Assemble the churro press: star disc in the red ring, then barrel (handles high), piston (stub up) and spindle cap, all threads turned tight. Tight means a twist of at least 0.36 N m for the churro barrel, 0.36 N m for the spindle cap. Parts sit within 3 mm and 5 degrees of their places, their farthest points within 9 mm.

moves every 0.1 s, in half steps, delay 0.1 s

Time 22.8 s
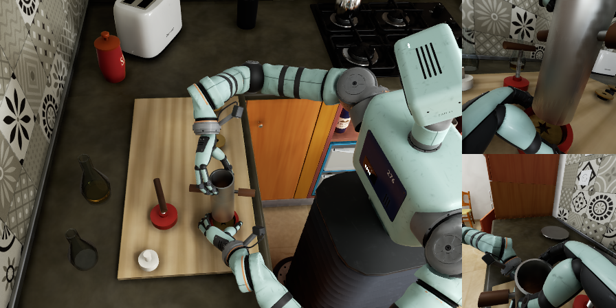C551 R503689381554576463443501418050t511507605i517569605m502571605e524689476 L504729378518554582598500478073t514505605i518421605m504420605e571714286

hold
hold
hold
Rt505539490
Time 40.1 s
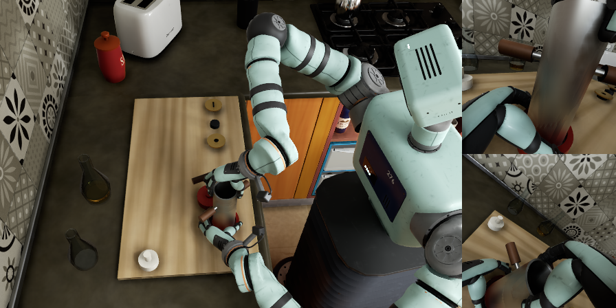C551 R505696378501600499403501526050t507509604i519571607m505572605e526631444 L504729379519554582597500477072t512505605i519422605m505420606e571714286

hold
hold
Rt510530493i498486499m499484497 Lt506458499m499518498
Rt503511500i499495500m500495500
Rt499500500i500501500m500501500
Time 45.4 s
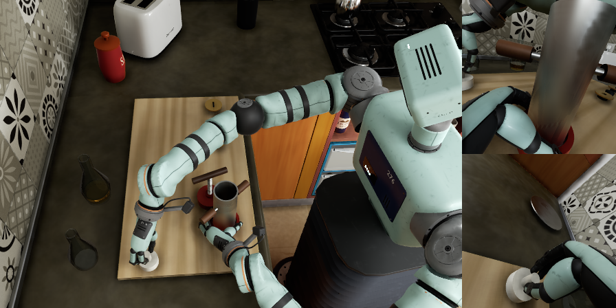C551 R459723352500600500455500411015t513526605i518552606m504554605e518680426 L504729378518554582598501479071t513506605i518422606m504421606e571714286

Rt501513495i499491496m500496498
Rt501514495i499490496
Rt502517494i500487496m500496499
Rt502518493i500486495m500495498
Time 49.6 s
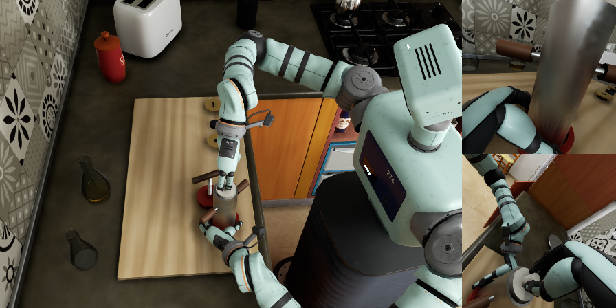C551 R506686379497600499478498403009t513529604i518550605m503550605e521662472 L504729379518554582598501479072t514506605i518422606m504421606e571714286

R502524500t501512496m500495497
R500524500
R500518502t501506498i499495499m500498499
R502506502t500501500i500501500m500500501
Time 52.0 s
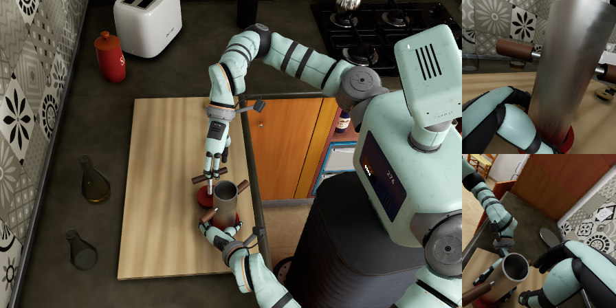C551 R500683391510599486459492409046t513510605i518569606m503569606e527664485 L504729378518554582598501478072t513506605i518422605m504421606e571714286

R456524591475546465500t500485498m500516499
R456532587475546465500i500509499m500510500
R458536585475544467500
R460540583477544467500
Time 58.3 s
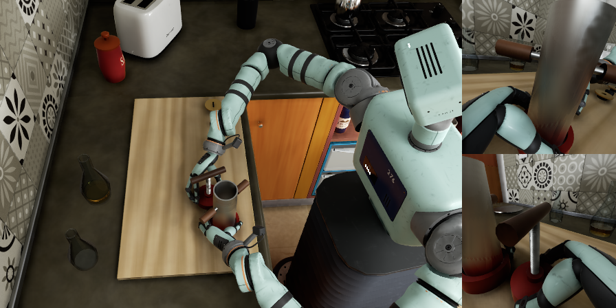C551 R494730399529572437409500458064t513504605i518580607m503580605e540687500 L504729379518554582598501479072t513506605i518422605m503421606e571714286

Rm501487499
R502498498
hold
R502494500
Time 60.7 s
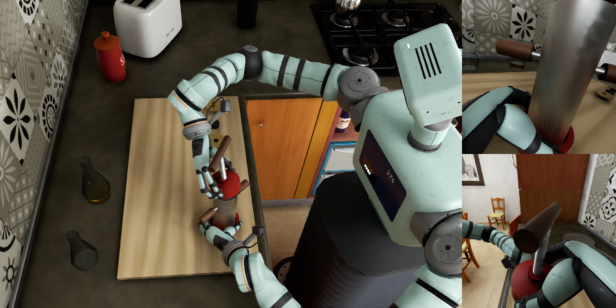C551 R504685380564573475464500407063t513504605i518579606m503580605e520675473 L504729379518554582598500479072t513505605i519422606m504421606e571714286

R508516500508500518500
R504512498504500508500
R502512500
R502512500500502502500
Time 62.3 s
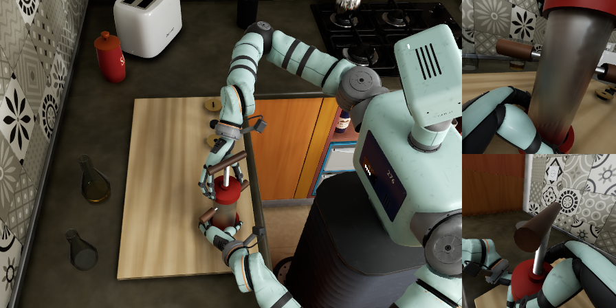C551 R505691379530581449414500449063t513504605i518579606m504580605e528664486 L504729379518554582598500478072t514506605i519422606m504421606e571714286

R502500500502520500500
hold
R500500500500502500500
hold
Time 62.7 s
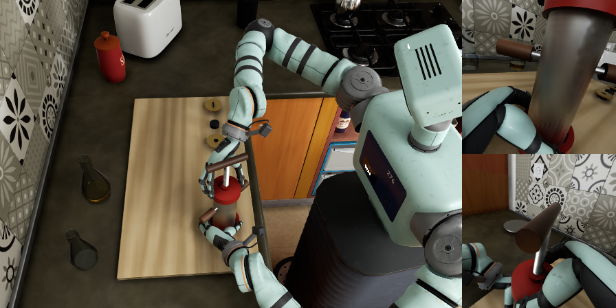C551 R505691379524581446408500460063t512504605i518579606m504580605e528662486 L504729379518554582598500478072t514506605i519422606m504421606e571714286

hold
R502496500500500500500
hold
hold
hold
R502496500
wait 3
Rt502528497i499484501m501488500
R502498500t501514500i500492501m501494500
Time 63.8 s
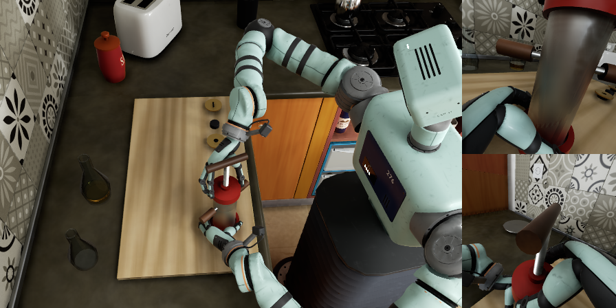C551 R505691379524581446408500460064t512504605i517579606m503580605e528662486 L504729379518554582598500479072t514506605i519422606m504421606e571714286

Rt500499500i500500501m500499500
Ri500501500m500501500
Rt500499500i500501500m500502500
Rt500499500i500501500m500502500
Rt500498500i500503499m500503500
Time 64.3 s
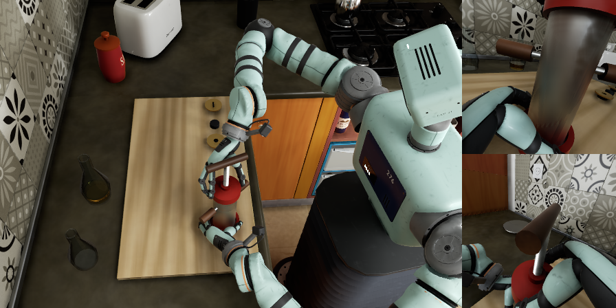C551 R505691379524581446408500460068t512501605i518581607m503582605e528662486 L504729379518554582598500479072t514506605i519423606m504421606e571714286

Rt501490499i500506498m500506500
Rt501491499i500506498m500504500
hold
hold
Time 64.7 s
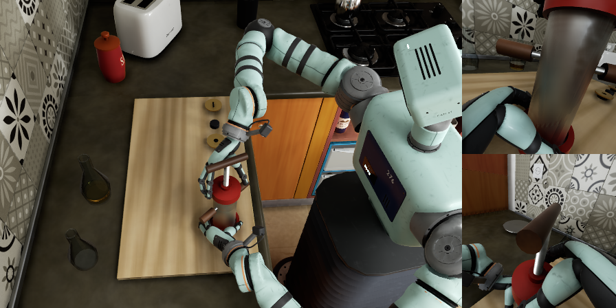C551 R506691379524581446408500460081t512492604i518587605m503587605e528662486 L504729379518554582598500479072t514506605i519423606m504421606e571714286

hold
Ri500499500
R496494514
R485488534t500501501i500498501m500499500 L502502500t501457499i497530497
R481470546502498504500t500508501i500492501m500495500 Lt501458499
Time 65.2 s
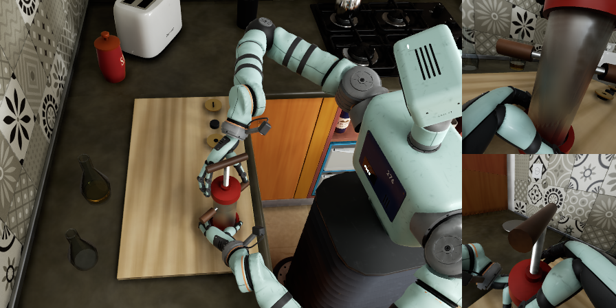C551 R504690381524581446408500460081t513491604i518587605m503587605e529661487 L504729379518554582598500479072t514506605i519422606m504421606e571714286

R481444548502496508500i500493501 L502504502
R485422536502494512500t500504500m500495500
R492408518504492516500t500502500i500497499m500495500 L502506500
R500408504505488526500i500498500
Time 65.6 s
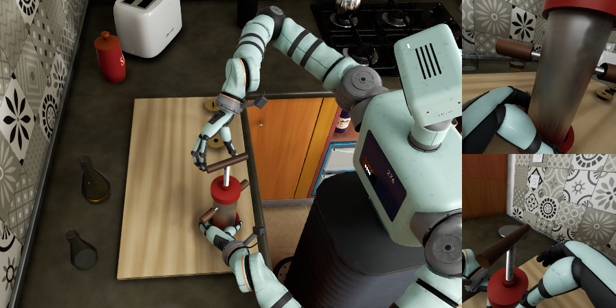C551 R501677390520583448410494457071t513497604i518580606m503582605e534656493 L504729379518554582598501479072t514506605i518422606m504421606e571714286

R504414494509480540500
R508424490511476548500t500500499
R510434488511474552500t500499500i500499500
R509454480511474552500t500509501i500493500m500496500
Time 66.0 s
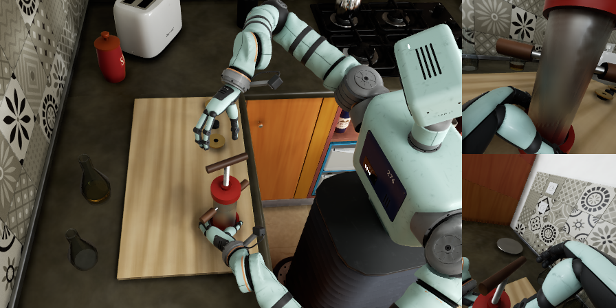C551 R501660390500590456423471442068t513499605i518578606m503579605e535650492 L504729379518554582598501478072t515506605i518423606m504421606e571715286

R507476472511474552500t500502500i500500499m500499500 Lt499458499
R503498470509476548500t500509500i500496500m500497500
R501516472507480540500t500498499i500504500m500501500
R502530482505486524500
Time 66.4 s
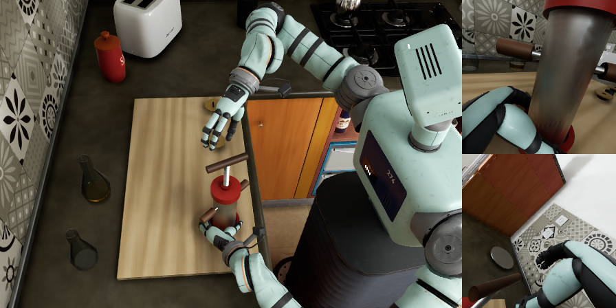C551 R501656384473588461451453427058t513505605i518575605m503576605e532651489 L504729379518554582598501478072t515506605i517423606m504421606e571715286

R502538492502494510500m500502500 Lt498458499
R518530490
R546512481
R553500465t500499500
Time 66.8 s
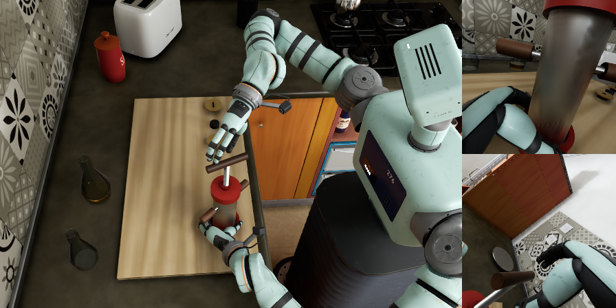C551 R504663381468586461458450424064t513501604i518578605m503578605e531655488 L504729379518554582598501479072t515506605i517423606m504421606e571715286

R541500447 Lt497458499i500529496
R516500434500500498500
R490498432t502501500
R467498443t503502501
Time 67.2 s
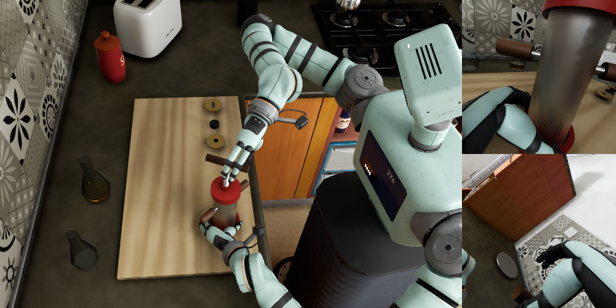C551 R510663370468587461457451424067t511498604i518578605m503578605e525653478 L504729379518554582598501478072t515506605i518422605m504421606e571714286

R447498461502500500500t503503501
R436498486t502505501
R436498514 L502506502
R447498539t498506500 Lt496458499i499530497
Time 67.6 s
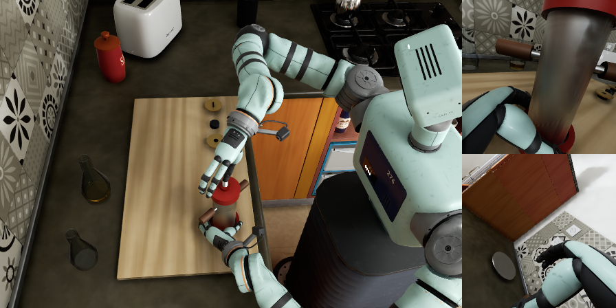C551 R498664363469587462457452423067t516498605i518578605m503578605e521655469 L504729379518554582598500478072t515506605i518422605m505421606e571714286

R465498557
R488500566500500500500t496501500
R514502566t495499500
R539500555t496497500
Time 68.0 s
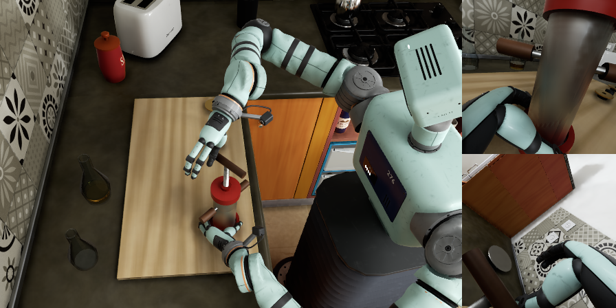C551 R492664375469587462457452424060t514506605i518578605m503578605e524657479 L504730379518554582598500478072t514506605i518422605m505421606e571714286

R557500537t497495499
R566498510502498498500t499494499
R566500482502496498500
R555500457502492500500t502495500
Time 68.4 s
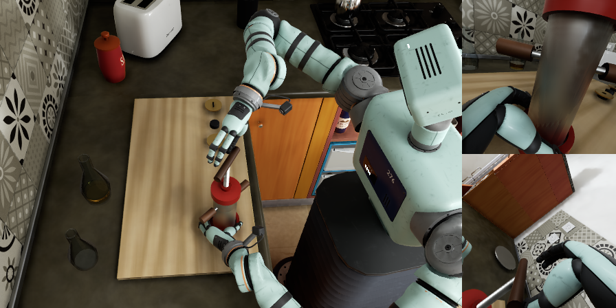C551 R505664381469587462458452423063t509502604i518578605m503578605e530655487 L504729379518554582598500478072t513506605i518422605m505421606e571714286

R538500439502484502500
R514498430502480502500t504498500
R488498432502480502500t505501500
R465498447500478504500t504503501
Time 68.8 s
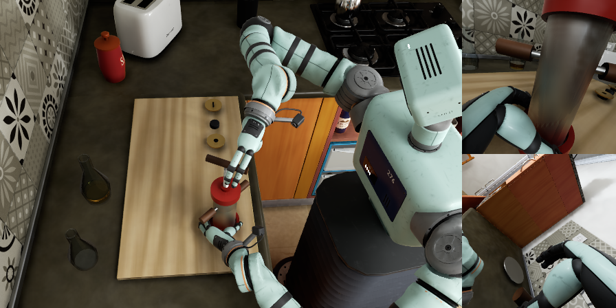C551 R510664368473588461468453418070t511495604i518578605m503578605e524655477 L504729379518554582598500478072t513506605i518422605m505421606e571714286

R449498467500478504500t503505501
R442498495502480502500
R441500521502480502500t499506501
R455500541504478504500t497505500
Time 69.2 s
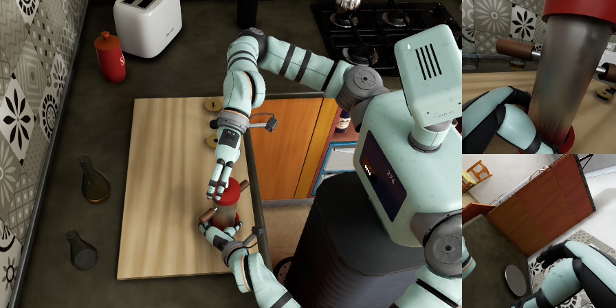C551 R499664363478588458483454413066t517499605i518578605m503578605e521659470 L504729379518554582598500478072t513506605i518422605m505421606e571714286

R475502557508478504500t495502500
R502504564510478502500t495500499
R528504561512478502500t496497499
R549502545512478502500t498496499
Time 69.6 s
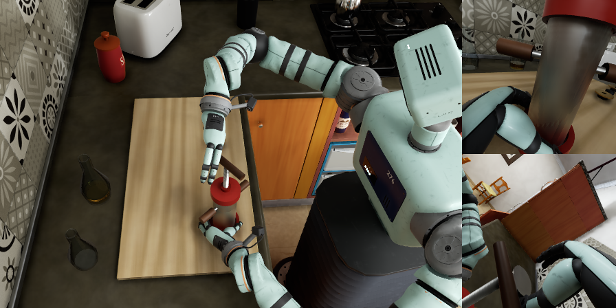C551 R496665375483590460498459409060t512505605i518578605m503578605e522663476 L504729379518554582598500478072t513506605i518422605m505421606e571714286

R565500526512478502500t500495500
R554504507520486503500t501495500
R526506495530498503500t502496500
R508508488536508503500t503498500
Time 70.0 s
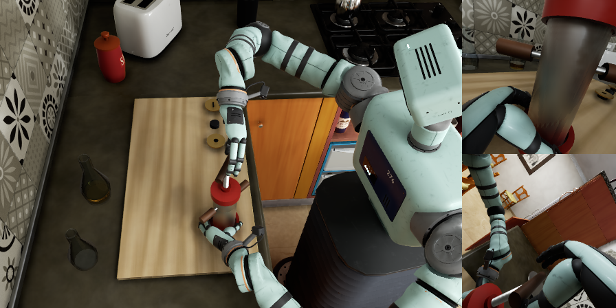C551 R508667380485594470511472405065t510500604i518578605m503578605e525661481 L504729379518554582598500478072t513506605i518422605m505421606e571714286

R500508488536512501500
R498506492530518499500t504500500
R496504494522526499500
R494502496514532496500t504501500
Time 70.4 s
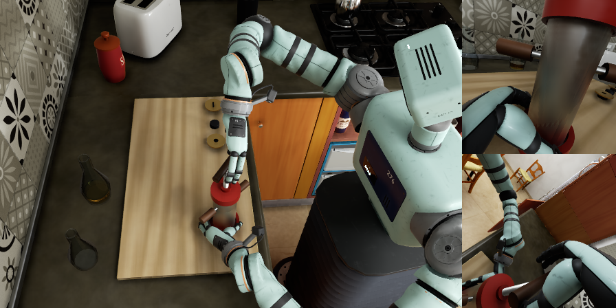C551 R507669379484599496500496400067t511498604i518578605m503578605e523650472 L504729379518554582598500478072t513506605i518422605m505421606e571714286

R492500500504536496500t503502501
R494498500500528496500
R498496500t502503501
hold
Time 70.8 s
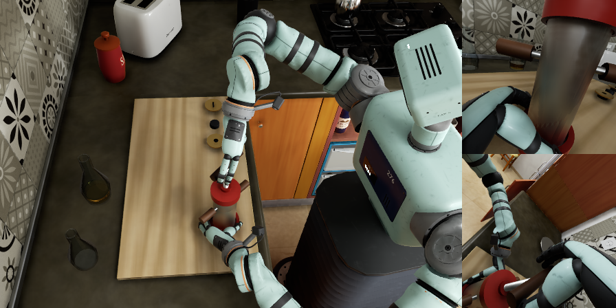C551 R506669379487599503479501402067t513499604i518578605m503578605e524645470 L504729379518554582598500478072t513506605i518422605m505421606e571714286

Rt501503500i500499500m500499500
Rt500509501i500495501m500497500
R500498498500510500500t500515501i500491501m500495500
R500498498498526496500t500514500i500492500
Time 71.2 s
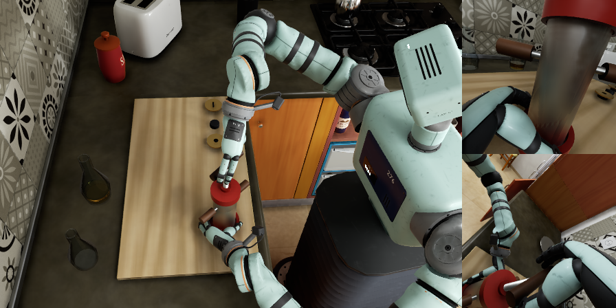C551 R506669379487599503477500403061t513503605i518575606m503577605e524645470 L504729379518554582598500478072t513506605i518422605m505421606e571714286

R500498498498536494500t500507500i500497500m500498500
R500498498498538494500t501502499i500499499m500497499
R500496498496538496500t501501499i500499499m500495499
R500496498496538496500t501500499i500499499m500496500 L502506502500498500500
